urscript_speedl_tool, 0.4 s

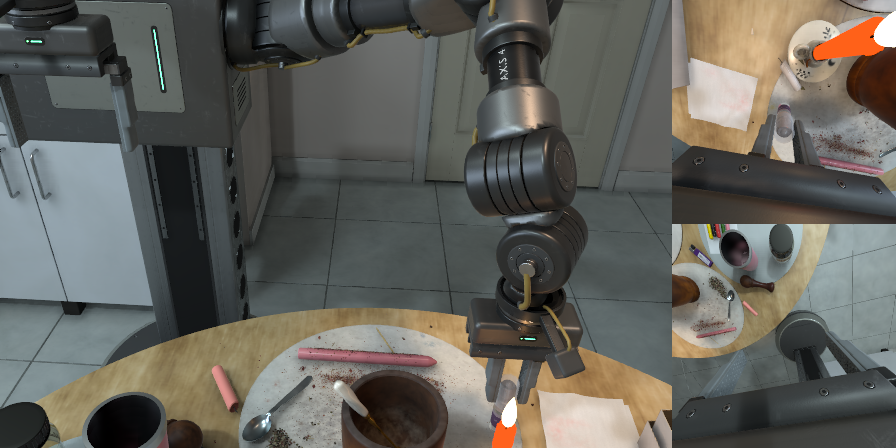R -273 277 580, 0 100 0, -100 0 7, 110. L 206 552 482, 0 100 0, -100 0 7, 24. Camera 630, 1 55 83, 100 -1 0

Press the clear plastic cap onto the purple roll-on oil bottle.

speedl(in_tool([0.000, 0.000, 0.000, 0.00, 0.00, 0.00]), a=5) # right
rq_move(0) # right
speedl(in_tool([0.000, -0.001, 0.012, 0.00, 0.00, 0.00]), a=5) # left
rq_move(138) # left
